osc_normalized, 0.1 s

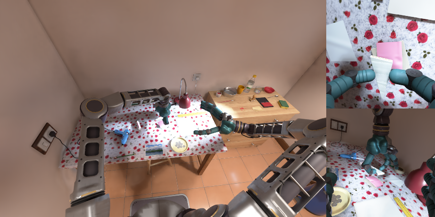R 654 -358 973, 47 88 -7, 86 -43 29, 202, tips 0 -119 232, 37 116 235, 0 116 235, -37 116 235. L 819 -88 821, 23 -1 -97, -95 -23 -22, 27, tips 0 32 208, 37 -139 224, 0 -23 210, -37 -139 225. Camera 57 -12 1730, 69 -7 -72, -11 -99 0

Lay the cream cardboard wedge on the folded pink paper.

[0.000, 0.000, 0.000, 0.000, 0.000, 0.000, -1.00, 0.000, 0.000, 0.000, 0.000, 0.000, 0.000, 0.000, 0.000, 0.000, 0.000, 0.000, 0.000, -0.017, -0.032, -0.028, 0.015, 0.023, 0.003, 0.87, 0.000, 0.000, 0.000, 0.000, 0.000, 0.000, 0.000, 0.000, 0.000, 0.000, 0.000, 0.000]
